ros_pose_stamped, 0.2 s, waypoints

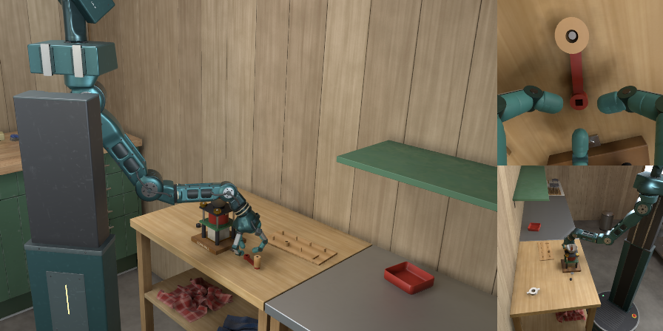R 214 -486 875, -1 0 -100, -5 100 0, 41, tips 0 -29 137, 25 14 136, -25 15 136. Base. Camera -1406 -672 1766, 94 11 -33, 12 -99 2
pose: {position: {x: 0.2141, y: -0.4862, z: 0.8748}, orientation: {x: 0.024, y: -1.000, z: 0.002, w: 0.004}}
gripper: {position: 0.0409}
thumb: {thumb_x: 0.0000, thumb_y: -0.0286, thumb_z: 0.1365}
index: {index_x: 0.0248, index_y: 0.0143, index_z: 0.1361}
middle: {middle_x: -0.0252, middle_y: 0.0145, middle_z: 0.1362}
base: {forward: 0.0000, left: 0.0000, turn_left: 0.000}

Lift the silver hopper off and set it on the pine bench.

pose: {position: {x: 0.2163, y: -0.4867, z: 0.8917}, orientation: {x: 0.024, y: -1.000, z: 0.002, w: 0.003}}
gripper: {position: 0.0467}
thumb: {thumb_x: 0.0000, thumb_y: -0.0326, thumb_z: 0.1385}
index: {index_x: 0.0293, index_y: 0.0168, index_z: 0.1391}
middle: {middle_x: -0.0291, middle_y: 0.0170, middle_z: 0.1392}
base: {forward: 0.0001, left: 0.0000, turn_left: 0.001}
